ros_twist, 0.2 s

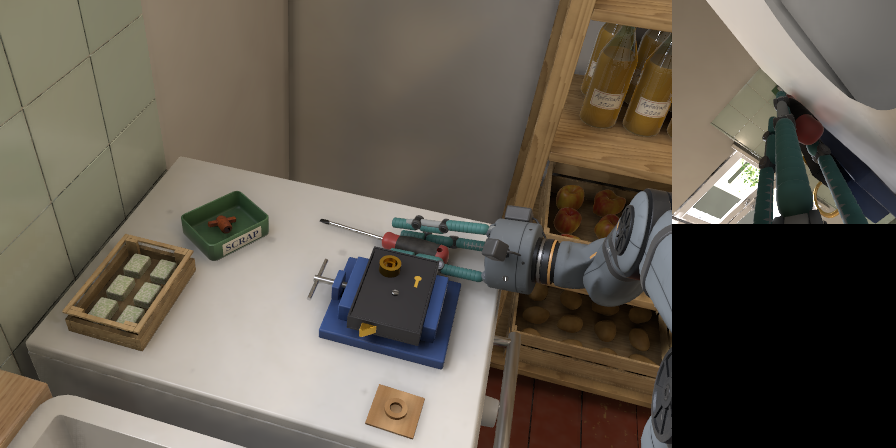R 486 -540 29, 97 -15 -21, -21 4 -98, 39. Camera 395 221 714, 19 -73 -66, -96 -28 4

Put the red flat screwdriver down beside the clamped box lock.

twist: {linear: {x: 0.000, y: 0.000, z: 0.018}, angular: {x: -0.01, y: -0.02, z: 0.00}}
gripper: {position: 0.058}
